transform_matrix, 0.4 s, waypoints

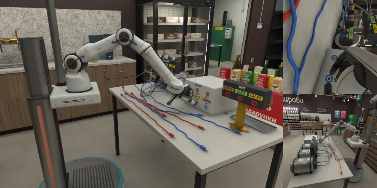R 830 -147 862, 77 -12 -63, 15 99 0, 15, tips 24 41 155, 24 93 157, 9 62 105, -14 57 92, -31 56 80. Base. Camera 108 -1267 1362, 27 91 -32, 96 -29 -1
matrix: -0.618 0.152 0.771 0.830 0.097 0.988 -0.116 -0.147 -0.780 0.003 -0.626 0.862; gripper: 0.015; thumb: 0.024 0.041 0.155; index: 0.024 0.093 0.157; middle: 0.009 0.062 0.105; ring: -0.014 0.057 0.092; little: -0.031 0.056 0.080
base: 0.000 0.000 0.000

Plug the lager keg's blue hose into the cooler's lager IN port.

matrix: -0.618 0.152 0.771 0.830 0.097 0.988 -0.117 -0.159 -0.780 0.002 -0.625 0.860; gripper: 0.016; ring: -0.014 0.057 0.094; little: -0.030 0.056 0.084
